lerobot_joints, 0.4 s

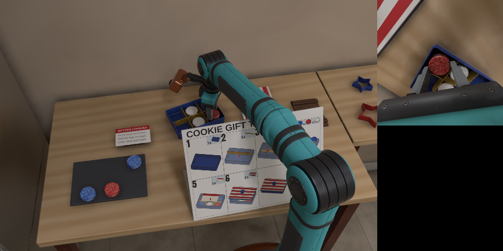R joints -25 -2 105 0 77 -46, 578 240 47, 0 0 -100, -94 33 0, 47. Base. Camera -372 266 1088, 65 4 -76, 2 -100 -3
{"j1.pos": -24.8, "j2.pos": -2.0, "j3.pos": 105.4, "j4.pos": 0.0, "j5.pos": 76.6, "j6.pos": -46.0, "grip.pos": 42, "forward.pos": 0.0, "left.pos": 0.0, "turn_left.pos": 0.0}

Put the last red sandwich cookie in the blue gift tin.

{"j1.pos": -24.8, "j2.pos": -2.1, "j3.pos": 105.4, "j4.pos": 0.3, "j5.pos": 76.5, "j6.pos": -46.2, "grip.pos": 56, "forward.pos": -0.1, "left.pos": 0.0, "turn_left.pos": 0.0}
